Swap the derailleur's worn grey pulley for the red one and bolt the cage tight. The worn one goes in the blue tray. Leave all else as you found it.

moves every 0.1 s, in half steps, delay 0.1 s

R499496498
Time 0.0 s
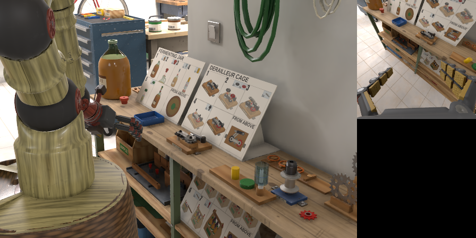C520 R448633582532567567594487468132e428495485

hold
B500503500
B499506500
B498508500
B498511500
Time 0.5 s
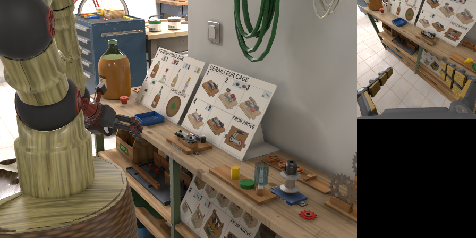C520 R448633584532567567594487468132e428495487

B497514500
B497517500
B496519500
B496522500
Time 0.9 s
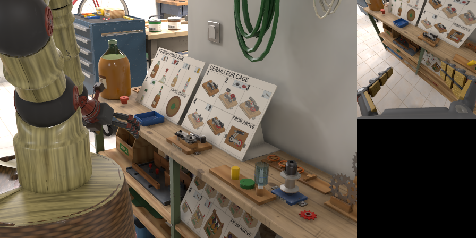C520 R445633590532567567594487468132e425495493

B495525500
B495527500
B494530500
B494532499
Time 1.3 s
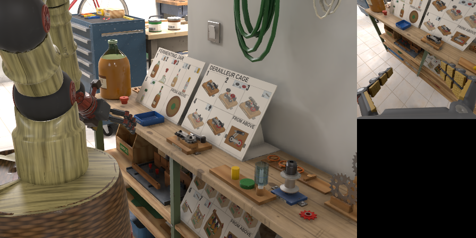C520 R441633600532567567594487468132e421495503

B493535499
B493537500
B493540500
B492541500
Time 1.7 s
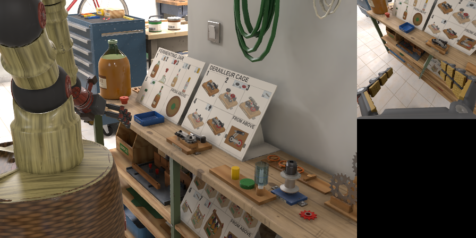C520 R435633614532567567594487468132e415495517

B492543500
B491546500
B491548500
B490549499
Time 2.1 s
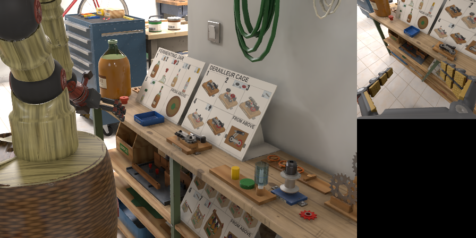C520 R428633630532567567594487468132e408495534

B490551499
B490553500
B490554500
B490555500
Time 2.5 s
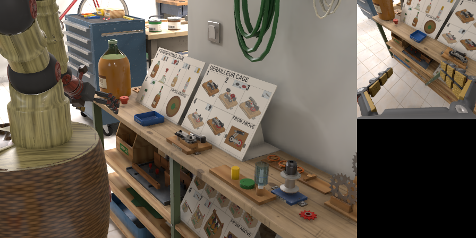C520 R420633650532567567594487467132e400495553

B489556499
B489558500
B489559500
B489559500
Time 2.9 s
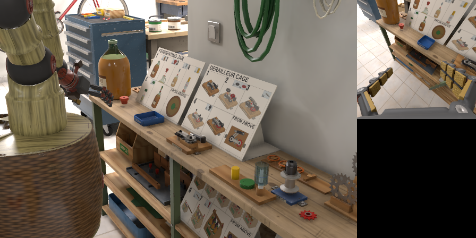C520 R411633671532567567594487467132e391495575

B488560499
B488561499
B488561500
B489561500
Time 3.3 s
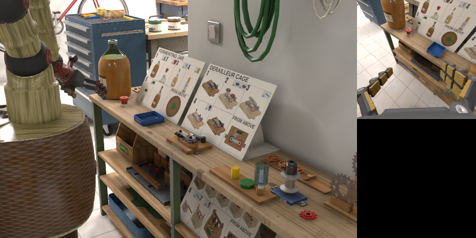C520 R402633694533567567594487467132e381495597

B489562500
B488562499
B488562500
B488561500
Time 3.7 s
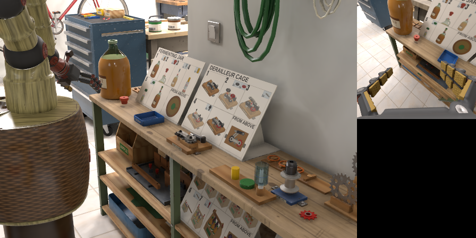C520 R392633717533567567594487467132e372495620

B488561500
B488561499
B489560499
B489559500
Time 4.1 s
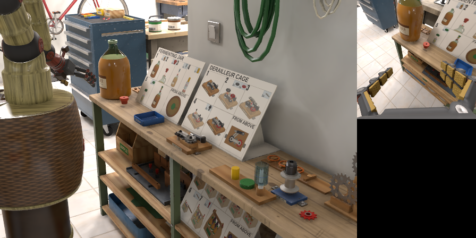C520 R383633740533567567594487467132e362495643

B489558500
B489558500
B489557499
B489555499
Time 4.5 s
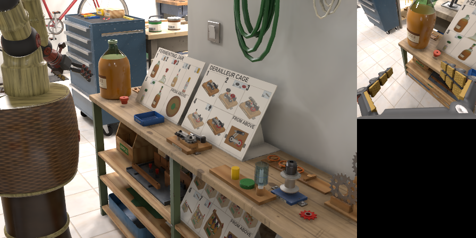C520 R374633762533567567594487467132e353495665

B490554500
B490552500
B491551500
B491549500
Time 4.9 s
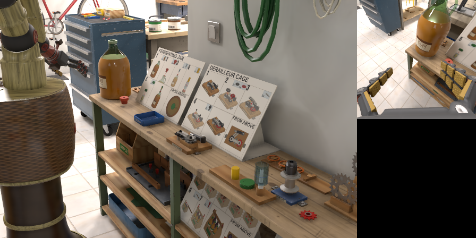C520 R366633782533567567593487467132e345495685

B491547500
B491545499
B492544499
B492542500
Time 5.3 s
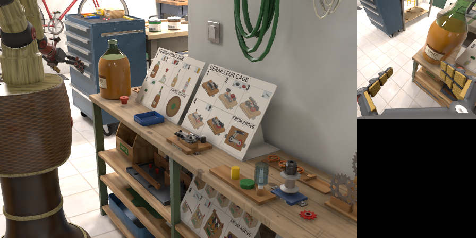C520 R359633799533567567593487467132e338495702

R499498498 B492539500
B493536500
B494534500
B494532500
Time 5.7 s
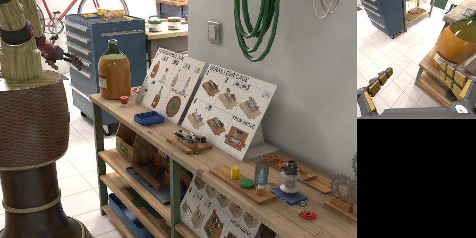C520 R353633813533567567593487467132e332495716

B494530500
B495528500
B495525500
B496522500
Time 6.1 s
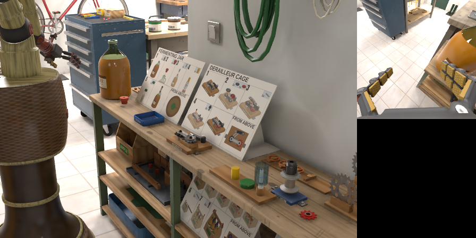C520 R349633824533567567593487467132e328495727

B496519499
B497516499
B497513500
B498511500
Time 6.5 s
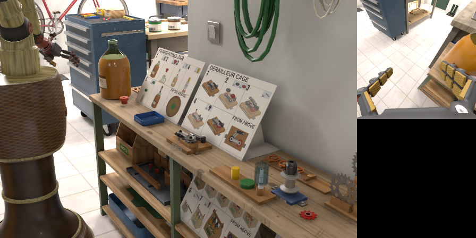C520 R346633830533567567593487467132e325495733

B499508500
B499505500
hold
hold
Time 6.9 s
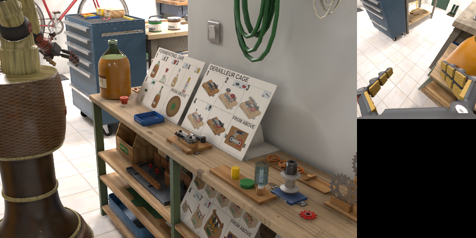C520 R345633832533567567593487467132e324495735

hold
hold
hold
R505496502497494493497
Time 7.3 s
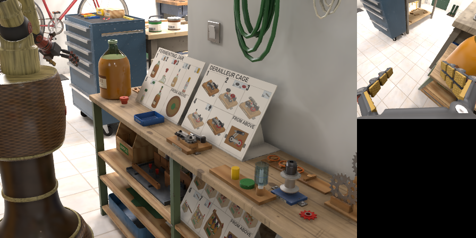C520 R345633832533567567593487467132e324495735

R511494507494486485490e502498516
R520492514491474476500
R529492519488464468481
R534492524482458464500
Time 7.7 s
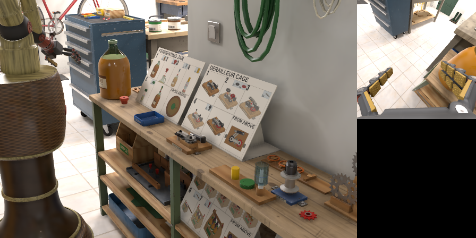C520 R349632835532566568594471483128e325495738

R537490525478454463477
R538488527477454466500
R537488525477454466485
R536490523477454466500
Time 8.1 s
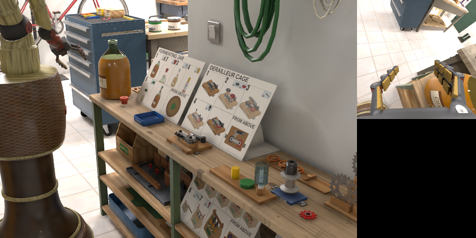C520 R357631841526570567584450520102e329493741

R536490521477454466488
R535492519477454466500
R534490522479454465487
R536492523477454466500
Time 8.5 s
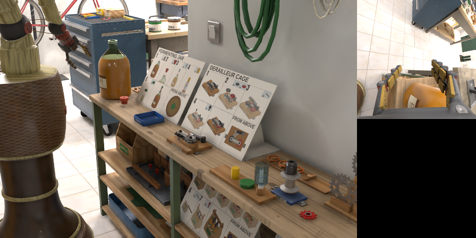C520 R364630846521575563558438553087e332492745

R539490526475454467483
R547490528473456467500
R552490530472456470478
R550490526474464476500
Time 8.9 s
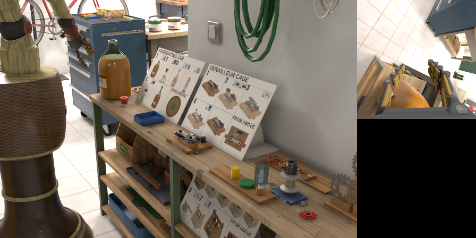C520 R372629852520581555523442578063e336491751

R544492522479470482500
R539492518482474485500
R533492515487476488488
R525492510490482491500
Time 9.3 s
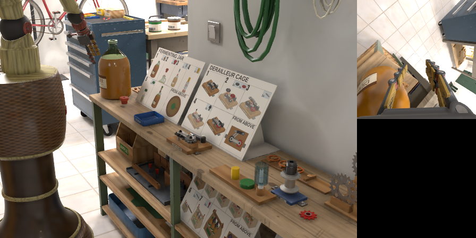C520 R380628857519586547501452588053e340490759

R516496503493488494500
R512496504493490494500
R512496504493490494500
R514494508494490496500
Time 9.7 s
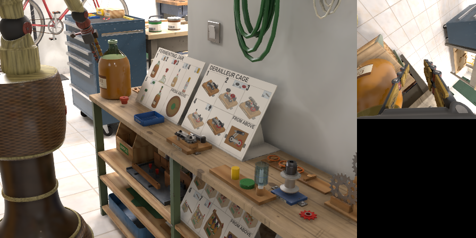C520 R383628858519588544492456590045e342490761

R512496504494490496500
R512496504494490496500
R513492506494490496500
R511494507494490496500
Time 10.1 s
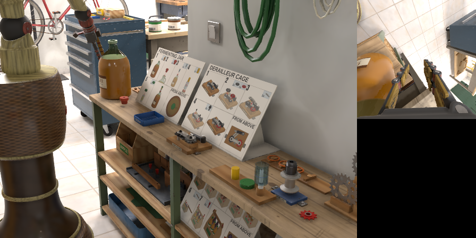C520 R386627860518589542484461591045e344491763

R507498502496492495500
hold
Re553404619
R499496496
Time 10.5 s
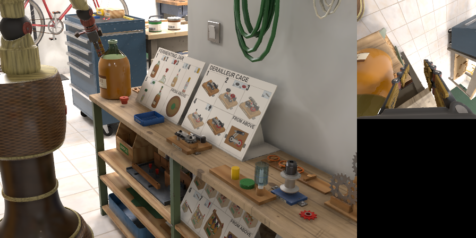C520 R387628860518589541480463591045e344491764

hold
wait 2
R502496499498498501487
R521496509490484495500
R544494522479464489474
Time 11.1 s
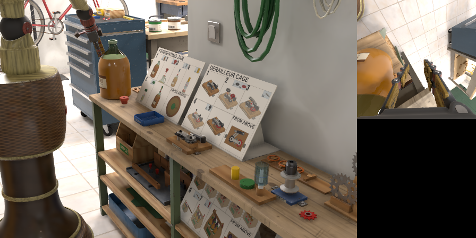C520 R387628861517590540479464591045e345491766

R562494528472450487500
R568496528472446487469
R569496525472446489500
R568496522473444491500
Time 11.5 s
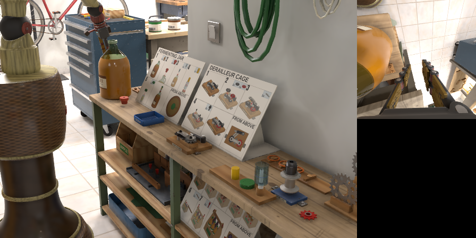C520 R400628867513595528447483583026e354496775

R570496517474444493500
R572500510476442494500
R575504502478442498500
R576508491478442499500
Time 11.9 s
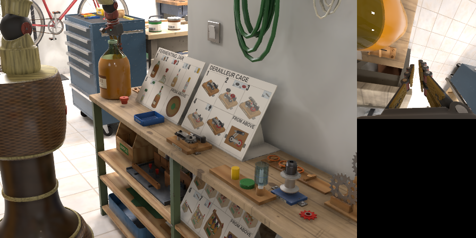C520 R414628870509598515418498557013e364503784

R575512477482442498500
R570514463490438495500
R563514451492438496500
R557516440492438496500
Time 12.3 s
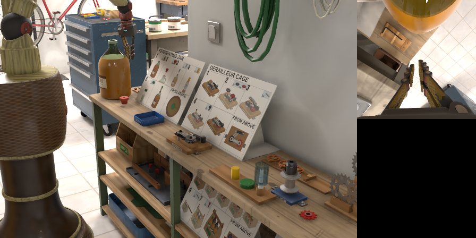C520 R429631866505600507402503518013e373509786

R551518436491438499500
R548520433492438501500
R543518431492438501500
R536516431493442503500
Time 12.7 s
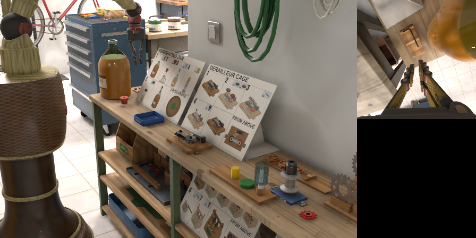C520 R440636853502600504403503476013e380511782

R528512443494452502500
R519508459494466502500
R509502478496480501500
R503498490
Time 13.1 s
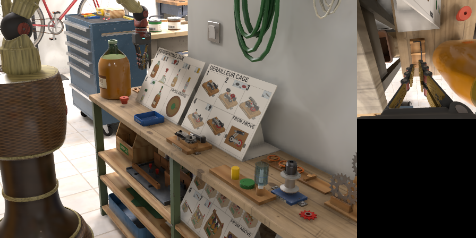C520 R445639843500600500415500448013e383512780

R499496496
hold
hold
Re522470524
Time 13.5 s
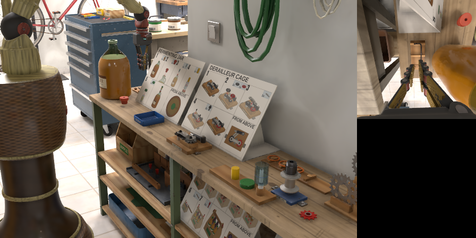C520 R445639843499600500416499446013e384512780

Re522470524
Re522470524
Re522470524
Re522470524
Re522470524
Re522470524
Re522470524
Re522470524
R499494496
R497492497
R497492497e521466522
R497494497
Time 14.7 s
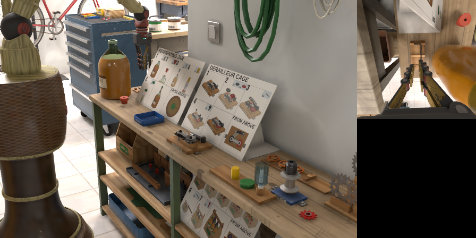C520 R445638843499600500416499446013e383511780

Re522468524
Re522468524
Re522470524
Re522470524
Re522470524
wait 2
R495508498501500497500
R491522499
R484542502501502497500
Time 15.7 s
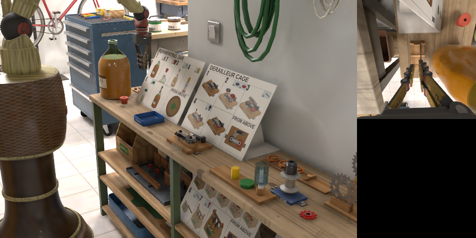C520 R445639843500600500416500446013e383512780

R480556503
R478566504501502497500
R477564502501502497500
R482548503
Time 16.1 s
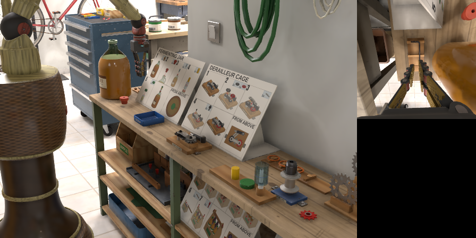C520 R441651844501600500415501447013e383518783

R485534499502502499500
R494514500
hold
hold
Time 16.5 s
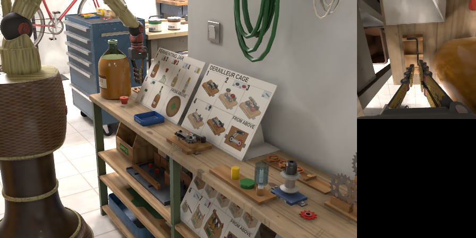C520 R439658844502600501414502448013e383520785

hold
hold
R497510497
R494522496
R493530494
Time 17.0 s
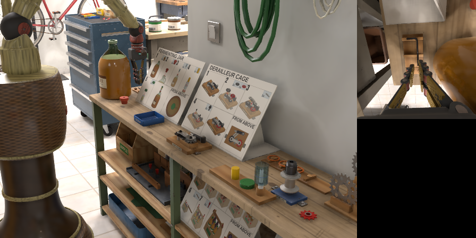C520 R439660844502600501414502448013e384522785

R496528495
R496524495
R496520495
hold
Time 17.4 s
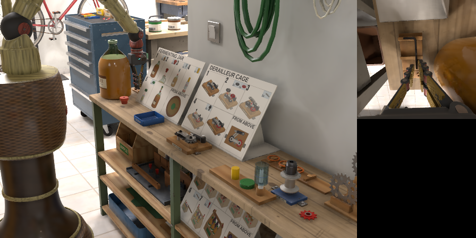C520 R438666844502600501414502448013e385525786

R497502497
hold
R497496499500500500487
R499496498
hold
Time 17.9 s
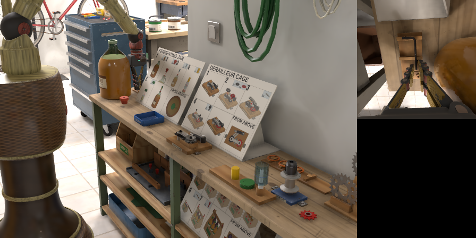C520 R438667844502600501414502448013e385525786

hold
hold
hold
hold
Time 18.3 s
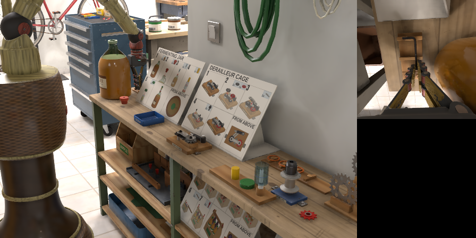C520 R438667844502600501414502448005e385525786

hold
hold
hold
hold
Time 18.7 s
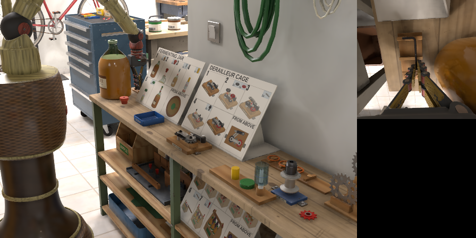C520 R438667844502600501414502448004e385525786

hold
R499482498
R500466500
R503446501
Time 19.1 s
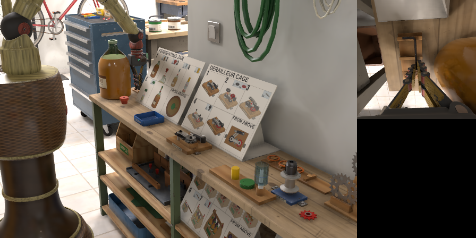C520 R439664844502600501414502448004e384523786

R502438499
R502440499
R501454497
R499474498
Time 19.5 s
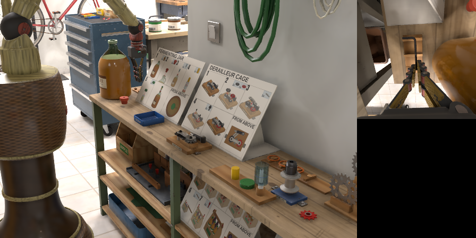C520 R439654844502600501414502448004e383517783

hold
hold
hold
hold
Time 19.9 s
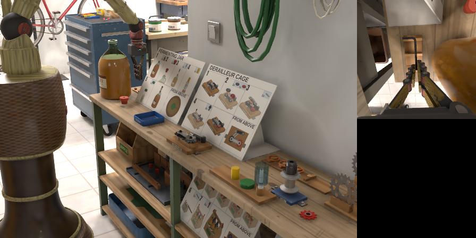C520 R439653844502600501414502448004e383517783

R499478498
R499456498
R502424499
R501402497
R504386499
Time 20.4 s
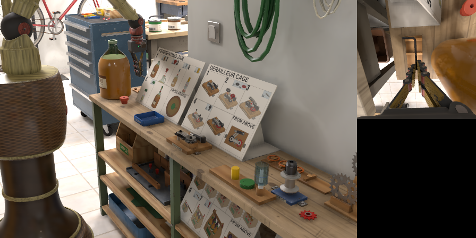C520 R439644844502600501414502448004e380509780

R503380497
R502378495
R502380493500502500500
R501392491500514500500
